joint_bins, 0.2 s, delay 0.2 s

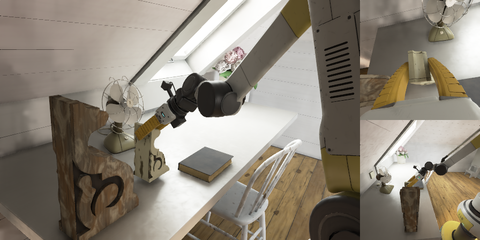R joints 33 23 139 26 51 -39, 613 -271 178, 71 -5 -70, -7 -100 0, 42. Torso joints 21. Camera 125 373 502, 46 -83 -32, -86 -51 8

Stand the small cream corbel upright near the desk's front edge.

128 127 129 128 128 128 74 128
